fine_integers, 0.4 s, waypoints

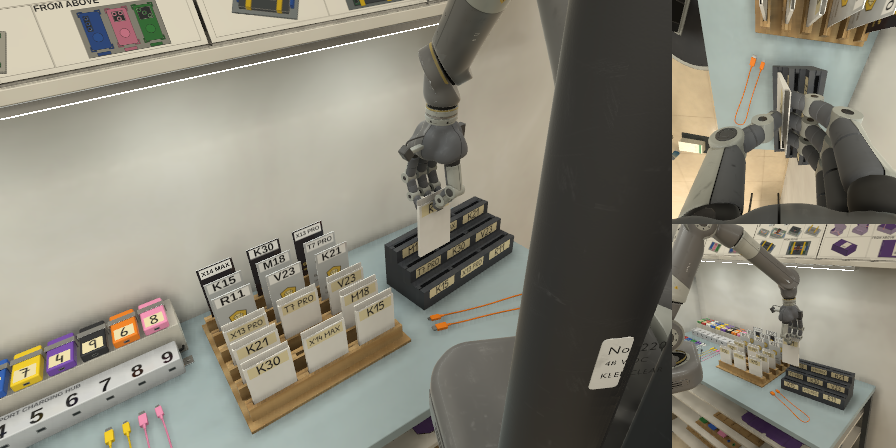R 582 66 282, 6 4 -100, 85 52 8, 1, tips 0 -13 175, 30 11 177, 0 11 177, -30 12 177. Camera -204 263 735, 85 2 -53, -5 -99 -11
58244,6647,28166,15241,27084,1060,117,0,-1300,17502,3034,1140,17737,0,1147,17737,-3034,1164,17725

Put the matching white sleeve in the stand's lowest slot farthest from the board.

65205,-5801,23369,15038,27169,970,0,0,742,16459,3034,131,17337,0,124,17335,-3034,260,17373
